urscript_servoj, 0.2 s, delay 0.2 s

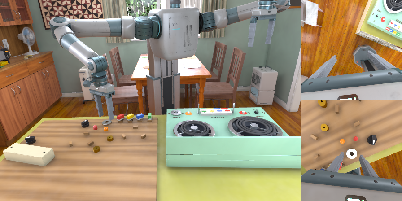R joints 71 107 -99 129 -103 65 87, 270 -566 52, 0 0 -100, -90 -44 0, 64. L joints 109 54 -86 125 -70 99 -107, 459 261 330, 0 0 -100, 0 -100 0, 128. Torso joints 777. Base. Camera 1165 -752 507, -82 40 -40, 46 89 -5
servoj([1.2343, 1.8742, -1.7257, 2.2444, -1.8024, 1.1338, 1.5240]) # right
rq_move(127) # right
servoj([1.9056, 0.9497, -1.5049, 2.1858, -1.2133, 1.7302, -1.8705]) # left
rq_move(0) # left
set_torso([0.777])
set_base([0.000, 0.000, 0.0000])

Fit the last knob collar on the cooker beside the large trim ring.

servoj([1.2216, 1.8543, -1.7524, 2.2257, -1.8251, 1.1002, 1.5338]) # right
set_base([0.000, 0.000, -0.0001])
